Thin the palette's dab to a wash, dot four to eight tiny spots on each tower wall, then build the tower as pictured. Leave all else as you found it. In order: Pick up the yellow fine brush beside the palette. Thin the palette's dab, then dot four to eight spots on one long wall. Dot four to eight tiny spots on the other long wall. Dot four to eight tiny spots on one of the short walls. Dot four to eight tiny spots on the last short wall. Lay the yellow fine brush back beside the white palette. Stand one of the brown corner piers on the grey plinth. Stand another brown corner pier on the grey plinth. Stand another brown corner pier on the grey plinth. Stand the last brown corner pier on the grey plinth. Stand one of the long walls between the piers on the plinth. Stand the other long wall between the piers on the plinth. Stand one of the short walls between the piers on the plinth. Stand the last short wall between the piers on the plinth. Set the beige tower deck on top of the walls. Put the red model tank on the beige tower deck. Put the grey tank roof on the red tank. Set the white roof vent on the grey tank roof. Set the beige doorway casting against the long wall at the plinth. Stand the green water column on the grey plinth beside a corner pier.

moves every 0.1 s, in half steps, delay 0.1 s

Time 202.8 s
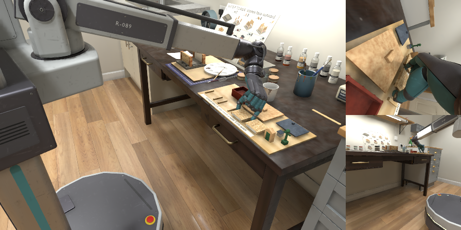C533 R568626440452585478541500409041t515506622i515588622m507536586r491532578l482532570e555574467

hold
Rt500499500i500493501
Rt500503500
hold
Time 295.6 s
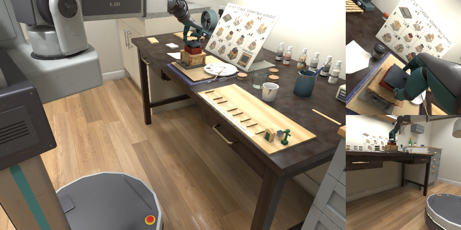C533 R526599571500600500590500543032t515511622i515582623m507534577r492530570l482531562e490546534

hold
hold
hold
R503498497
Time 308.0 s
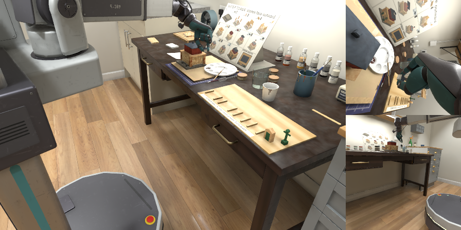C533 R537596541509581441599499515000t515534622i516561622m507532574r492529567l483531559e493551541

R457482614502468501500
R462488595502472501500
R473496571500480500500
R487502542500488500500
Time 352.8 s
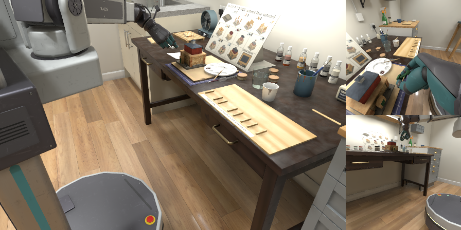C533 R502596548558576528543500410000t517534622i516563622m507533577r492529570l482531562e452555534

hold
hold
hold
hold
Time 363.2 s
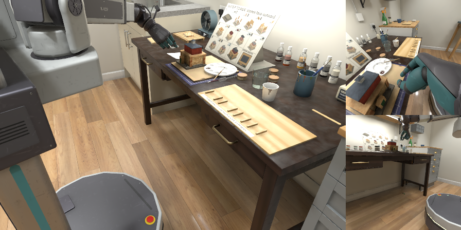C533 R502596548558576528543500410000t515535622i516560622m506536587r491532578l482532570e452555534

hold
hold
hold
hold
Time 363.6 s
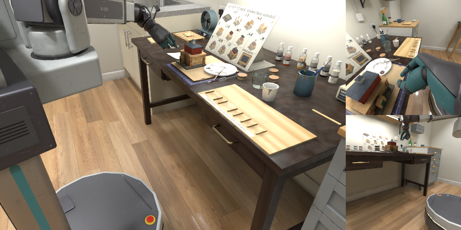C533 R502596548558576528543500410000t515535622i516560622m506536587r491532578l482532570e452555534

hold
hold
hold
hold
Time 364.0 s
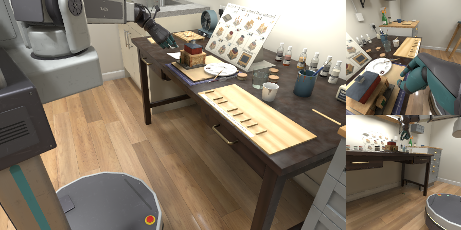C533 R502596548558576528543500410000t515535622i516560622m506536587r491532578l482532570e452555534

hold
hold
hold
hold
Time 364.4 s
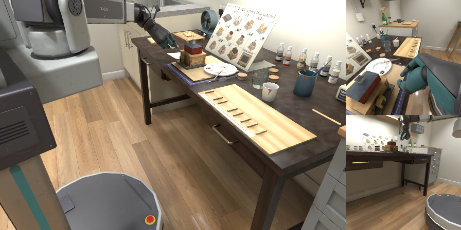C533 R502596548558576528543500410000t515535622i516560622m506536587r491532578l482532570e452555534

hold
hold
hold
hold
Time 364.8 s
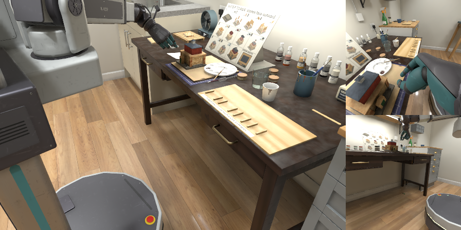C533 R502596548558576528543500410000t515535622i516560622m506536587r491532578l482532570e452555534

hold
hold
hold
hold
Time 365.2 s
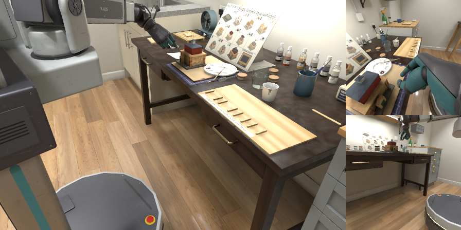C533 R502596548558576528543500410000t515535622i516560622m506536587r491532578l482532570e452555534

hold
hold
hold
hold
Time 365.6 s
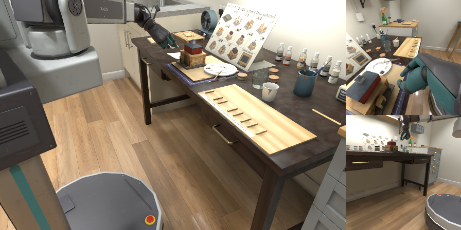C533 R502596548558576528543500410000t515535622i516560622m506536587r491532578l482532570e452555534

hold
hold
hold
hold
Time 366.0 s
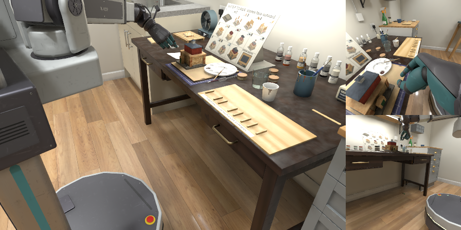C533 R502596548558576528543500410000t515535622i516560622m506536587r491532578l482532570e452555534

hold
hold
R491500505500498500500t500493500i499507501
R476500511500494500500t500490500i499511502
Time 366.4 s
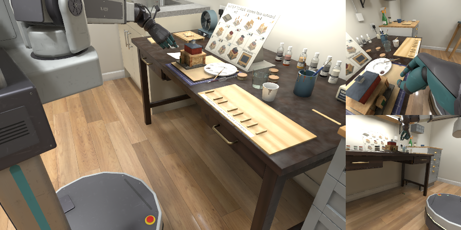C533 R502596548558576528543500410000t515535622i516560622m506536587r491532578l482532570e452555534

R451500519500490500500t500491500i499509501
R431500525500486500500
R412500535500482500500
R401500541500478500500
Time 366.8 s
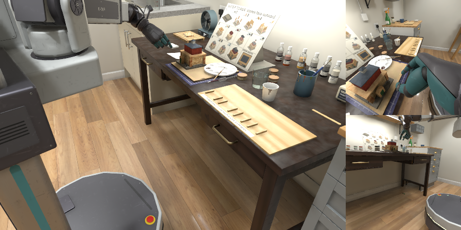C533 R492596552557576532549500413012t515526622i515569623m506536587r491532578l482532570e443555534

R396500541499478502500
R393500542499478502500
R393500542499476502500
R393500542502476501500
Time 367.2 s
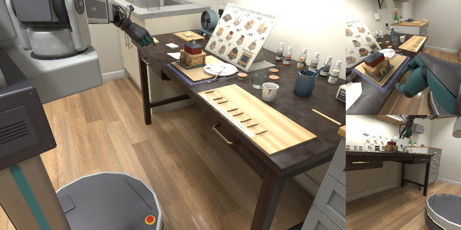C533 R470596561551576540562499421013t515525622i515570623m506536587r491532578l482532570e425555536

R401500539502478501500
R414500535499482502500
R435500527499486502500
R455500520501488503500
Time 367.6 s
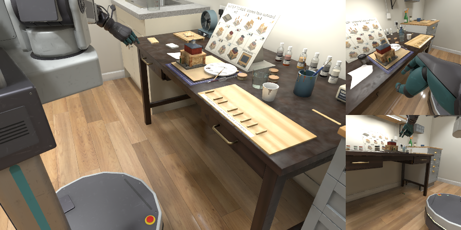C533 R448596569545576547573499432013t515525622i515570623m506536587r491532578l482532570e408555537

R478500510
R494500504
hold
hold
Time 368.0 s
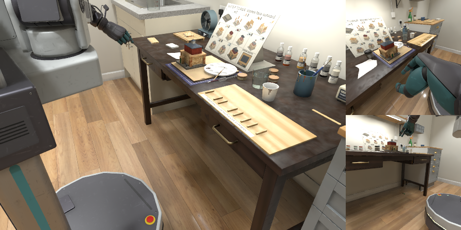C533 R442596572542576549576500435013t515525622i515570623m506536587r491532578l482532570e403555538

hold
R503504499
R503510499e497510501
R502518501e497518503
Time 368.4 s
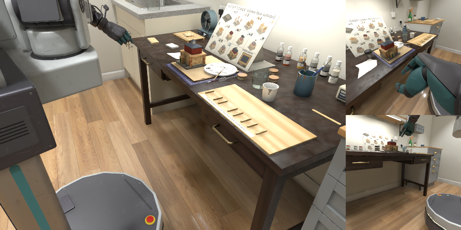C533 R442596571542576549576500435013t515525622i515570623m506536587r491532578l482532570e403555538

R504526502e499528502
R504532500e497532501
R503540499e499542502
R503546499e497548501
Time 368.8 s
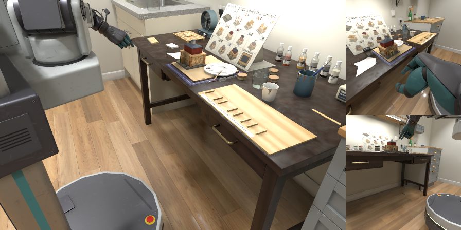C533 R442602572542576549576500435013t515525622i515570623m506536587r491532578l482532570e403560538

R502554501e499554502
R502556501e499556502
R502552501e499552502
R503546499e499548502
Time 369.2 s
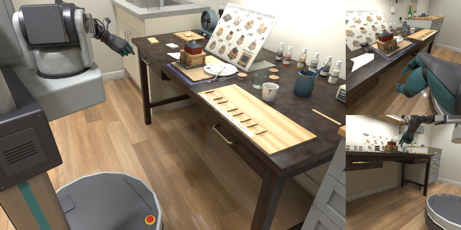C533 R442613572542576549576500435013t515525622i515570623m506536587r491532578l482532570e403571538

R503546499e499548502
R503546499e499546502
R502546501e499546502
R502542501e499542502
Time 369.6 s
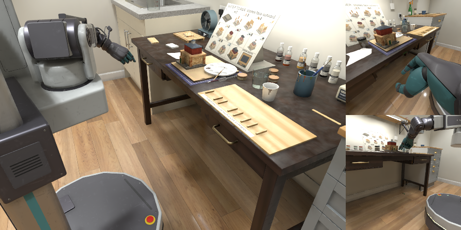C533 R442623572542576549576500435013t515525622i515570623m506536587r491532578l482532570e403581538

R503536499e499538502
R503538499e500540500
R503544499e499546502
R502548501e499548502
